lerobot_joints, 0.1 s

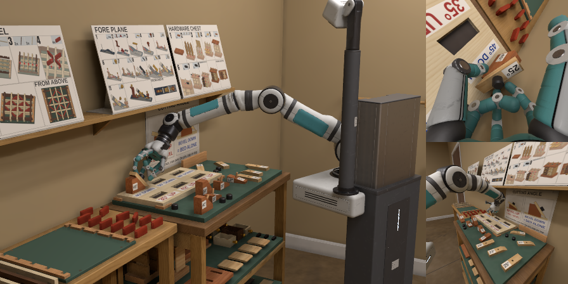R joints -40 52 58 49 55 0, 566 621 909, -13 69 -71, 97 24 6, 42, tips 0 -38 146, 110 -35 131, 14 20 147, -15 20 147, 20 7 93. Torso joints 541. Base. Camera -1106 1687 1473, 74 -63 -22, -65 -76 0
{"j1.pos": -39.6, "j2.pos": 52.4, "j3.pos": 57.8, "j4.pos": 48.6, "j5.pos": 55.3, "j6.pos": 0.5, "grip.pos": 27, "thumb_x.pos": 0.0, "thumb_y.pos": -38.1, "thumb_z.pos": 146.3, "index_x.pos": 109.6, "index_y.pos": -35.4, "index_z.pos": 130.7, "middle_x.pos": 14.3, "middle_y.pos": 19.8, "middle_z.pos": 146.9, "ring_x.pos": -14.6, "ring_y.pos": 19.5, "ring_z.pos": 146.5, "little_x.pos": 19.8, "little_y.pos": 6.8, "little_z.pos": 93.2, "t1.pos": 541.0, "forward.pos": 0.0, "left.pos": 0.0, "turn_left.pos": 0.0}

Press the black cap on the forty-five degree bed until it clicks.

{"j1.pos": -38.9, "j2.pos": 51.1, "j3.pos": 58.8, "j4.pos": 48.5, "j5.pos": 56.0, "j6.pos": 0.2, "grip.pos": 27, "thumb_x.pos": 0.0, "thumb_y.pos": -38.9, "thumb_z.pos": 145.7, "index_x.pos": 111.4, "index_y.pos": -35.9, "index_z.pos": 128.9, "middle_x.pos": 14.1, "middle_y.pos": 19.8, "middle_z.pos": 146.9, "ring_x.pos": -14.6, "ring_y.pos": 19.3, "ring_z.pos": 146.6, "little_x.pos": 19.9, "little_y.pos": 6.9, "little_z.pos": 93.8, "t1.pos": 541.0, "forward.pos": 0.0, "left.pos": 0.1, "turn_left.pos": 0.0}
